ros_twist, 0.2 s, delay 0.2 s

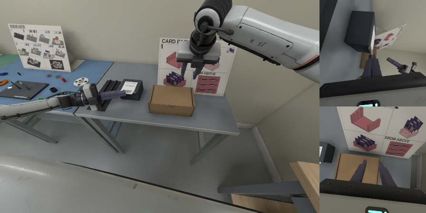R 580 -29 196, 42 3 -91, 8 -100 0, 44. L 511 292 85, 54 -83 -14, 27 2 96, 0. Base. Camera 144 15 486, 62 13 -78, 20 -98 0

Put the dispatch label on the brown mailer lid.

right_twist: {linear: {x: 0.000, y: 0.000, z: 0.000}, angular: {x: 0.00, y: 0.00, z: 0.00}}
right_gripper: {position: 0.044}
left_twist: {linear: {x: -0.035, y: -0.011, z: 0.132}, angular: {x: 0.00, y: 0.00, z: 0.00}}
left_gripper: {position: 0.000}
cmd_vel: {linear: {x: 0.000, y: 0.000}, angular: {z: 0.00}}
